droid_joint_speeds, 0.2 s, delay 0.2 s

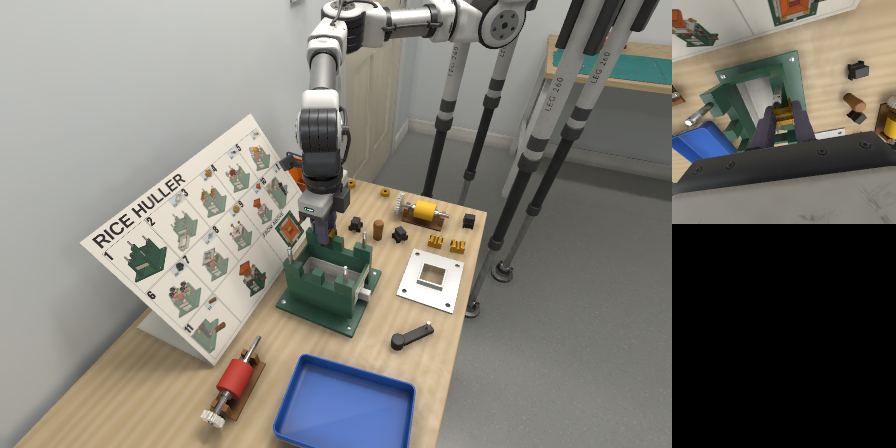R joints 32 92 -98 84 -87 82 -66, 812 94 124, 0 0 -100, -89 -46 0, 24. Torso joints 658. Base. Camera 1088 495 614, -43 -58 -69, -79 62 -2

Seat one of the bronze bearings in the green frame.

[0.00, -0.04, -0.04, -0.01, -0.04, -0.04, 0.00, 1.00, 0.000, 0.000, 0.000, 0.00]
